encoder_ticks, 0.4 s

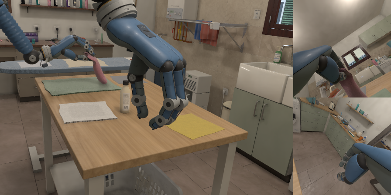R joints 125 35 49 101 80 82 -63, 729 -352 223, 0 0 -100, 54 -84 0, 29, tips 27 47 198, 37 102 200, 7 102 200, -22 102 194. L joints 111 45 5 80 -46 71 4, 881 638 185, 90 1 -43, -43 0 -90, 4, tips 25 -56 199, 37 -86 201, 6 -86 202, -22 -82 194. Torso joints 300. Camera 423 -839 448, 48 82 -31, 87 -48 7
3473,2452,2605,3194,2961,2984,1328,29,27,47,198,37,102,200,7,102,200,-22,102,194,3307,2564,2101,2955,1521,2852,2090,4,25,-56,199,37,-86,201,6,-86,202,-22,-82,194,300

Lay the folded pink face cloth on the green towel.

3471,2451,2605,3193,2960,2983,1328,29,26,48,199,37,102,200,7,102,199,-22,102,194,3342,2608,2051,3052,1484,2872,2058,0,29,-85,189,36,-70,195,8,-75,197,-22,-81,194,300
